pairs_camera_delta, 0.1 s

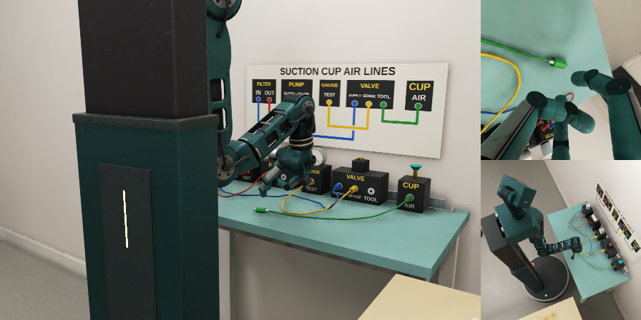R 80 84 1148, -50 73 46, -81 -58 5, 35, tips 0 30 106, 21 12 152, -21 12 152. Base. Camera 376, 0 -98 -20

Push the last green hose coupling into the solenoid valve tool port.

position x=+1 y=+0 z=+0 rotation rx=+0.0 ry=+0.2 rz=+0.3 grip=-1 thumb thumb_x=+0 thumb_y=+0 thumb_z=+0 index index_x=+0 index_y=+0 index_z=+0 middle middle_x=+0 middle_y=+0 middle_z=+0 | base forward=+0 left=+0 turn_left=+0.0
